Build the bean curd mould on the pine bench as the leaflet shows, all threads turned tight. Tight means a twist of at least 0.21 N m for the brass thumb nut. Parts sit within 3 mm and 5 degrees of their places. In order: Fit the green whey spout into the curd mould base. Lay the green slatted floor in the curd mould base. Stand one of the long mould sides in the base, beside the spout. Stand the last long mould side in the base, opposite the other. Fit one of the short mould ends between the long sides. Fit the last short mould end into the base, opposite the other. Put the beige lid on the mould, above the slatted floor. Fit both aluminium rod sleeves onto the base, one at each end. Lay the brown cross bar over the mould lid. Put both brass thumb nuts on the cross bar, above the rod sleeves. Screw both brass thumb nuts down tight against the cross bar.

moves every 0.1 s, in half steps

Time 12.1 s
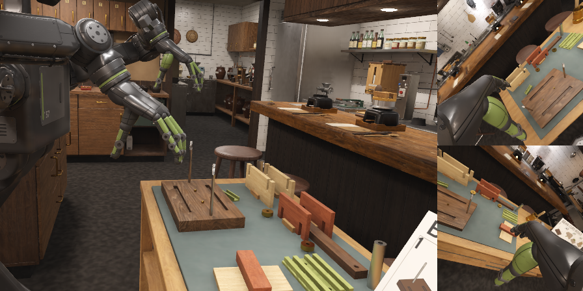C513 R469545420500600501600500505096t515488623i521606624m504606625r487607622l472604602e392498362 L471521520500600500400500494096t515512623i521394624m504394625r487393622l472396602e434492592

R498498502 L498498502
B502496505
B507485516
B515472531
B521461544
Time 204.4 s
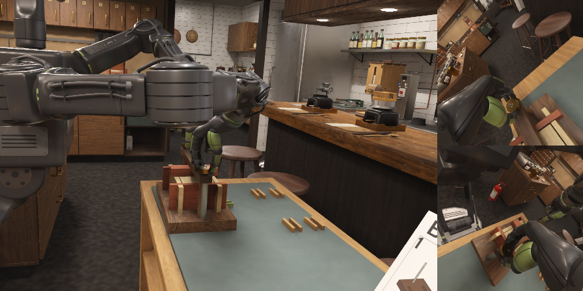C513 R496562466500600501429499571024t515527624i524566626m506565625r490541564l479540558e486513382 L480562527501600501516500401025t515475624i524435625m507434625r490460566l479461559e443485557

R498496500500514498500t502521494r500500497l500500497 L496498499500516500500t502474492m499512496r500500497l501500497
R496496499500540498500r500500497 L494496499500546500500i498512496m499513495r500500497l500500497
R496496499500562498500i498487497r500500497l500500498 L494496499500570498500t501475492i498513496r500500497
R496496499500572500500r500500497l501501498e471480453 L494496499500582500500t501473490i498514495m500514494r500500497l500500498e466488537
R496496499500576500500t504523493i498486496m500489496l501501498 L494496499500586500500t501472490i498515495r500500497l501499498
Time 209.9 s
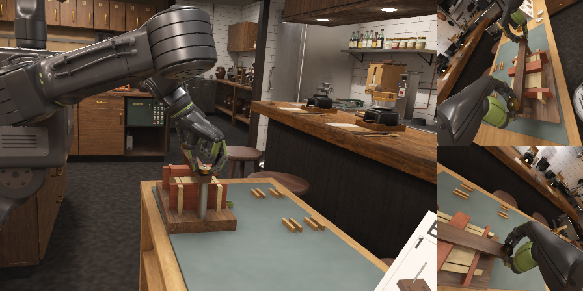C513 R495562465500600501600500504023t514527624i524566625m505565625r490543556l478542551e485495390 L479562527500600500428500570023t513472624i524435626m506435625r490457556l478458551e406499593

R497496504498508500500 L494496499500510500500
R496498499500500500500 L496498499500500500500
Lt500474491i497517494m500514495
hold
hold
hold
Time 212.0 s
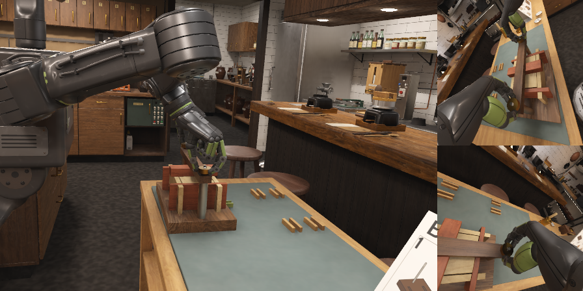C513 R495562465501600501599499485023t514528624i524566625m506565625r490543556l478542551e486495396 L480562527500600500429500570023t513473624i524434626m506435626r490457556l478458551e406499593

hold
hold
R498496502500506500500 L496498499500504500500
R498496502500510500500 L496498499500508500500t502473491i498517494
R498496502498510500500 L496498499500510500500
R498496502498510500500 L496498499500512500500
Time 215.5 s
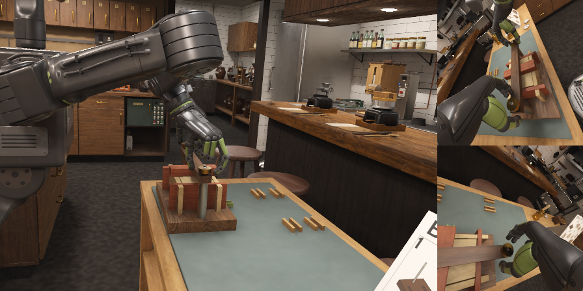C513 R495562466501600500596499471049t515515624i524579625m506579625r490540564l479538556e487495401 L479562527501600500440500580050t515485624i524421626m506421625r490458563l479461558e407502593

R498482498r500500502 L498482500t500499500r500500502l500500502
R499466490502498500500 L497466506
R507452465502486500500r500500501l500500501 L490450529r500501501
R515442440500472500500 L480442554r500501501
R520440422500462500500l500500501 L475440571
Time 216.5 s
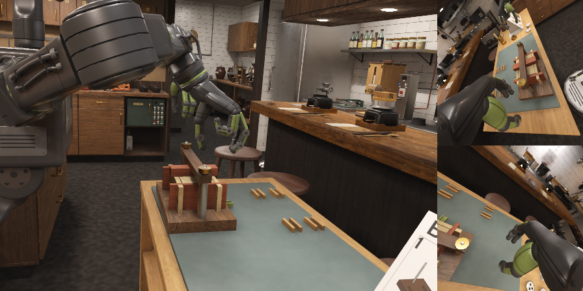C513 R502543442501600501599499512049t515515624i524579625m506579625r490540566l479539559e468498361 L472543551500600500440500580048t515485624i524422626m506421625r490460566l478461559e390504597

R501512496 L499514504
R498504500
R496498499500500500500
hold
hold
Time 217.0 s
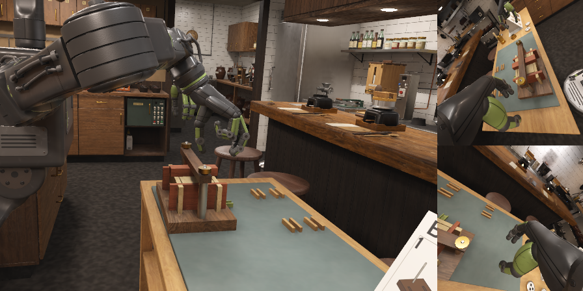C513 R502544442500600501599499513049t515515624i524579625m506579625r490540566l479539559e468499361 L472545551500600500440500580048t515485624i524422626m506422625r490460566l478461559e390504597

hold
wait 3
L498496498
hold
hold
hold
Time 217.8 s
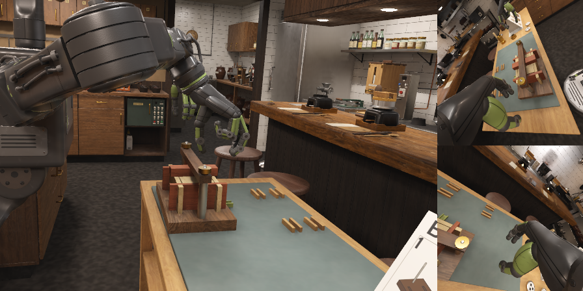C513 R502544442500600501599499513049t515515624i524579625m506579625r490540566l479539559e468499361 L472544551500600500440500580048t515485624i524422626m506422625r490460566l478461559e390504597

hold
hold
hold
hold
hold
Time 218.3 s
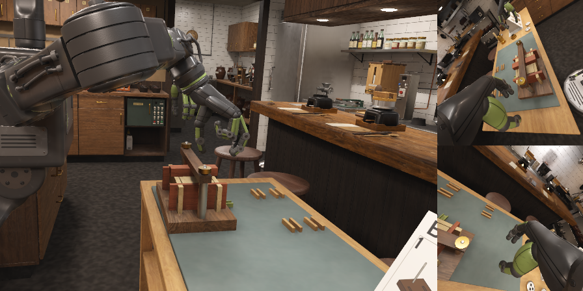C513 R502544442500600501599499513049t515515624i524579625m506579625r490540566l479539559e468499361 L472544551500600500440500580048t515485624i524422626m506421625r490460566l478461559e390504597

done
